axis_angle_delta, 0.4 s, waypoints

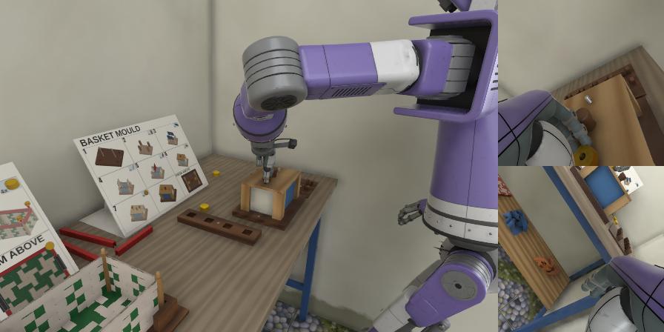R 96 -201 769, 31 -18 -93, 80 58 15, 96, tips 15 -12 123, 21 106 124, 4 106 125, -13 107 122. L 427 216 937, 7 -7 -100, -68 73 -10, 21, tips 15 -29 124, 24 -65 125, 6 -64 124, -10 -42 56. Base. Camera -193 823 1303, 71 -61 -36, -64 -77 4

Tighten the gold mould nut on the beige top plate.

right position: 0.0 0.0 0.0; thumb: 0.0 0.0 0.0; index: 0.0 0.0 0.0; ring: 0.0 0.0 0.0
left position: 0.0 0.0 0.1; rotation: 0.01 0.00 -1.00 20.0; gripper: 0.6; thumb: 0.2 -1.8 -0.5; index: -0.2 1.1 -0.3; middle: 0.0 0.8 -0.2; ring: 0.0 -0.1 -0.1
base: 0.0 0.0 0.0
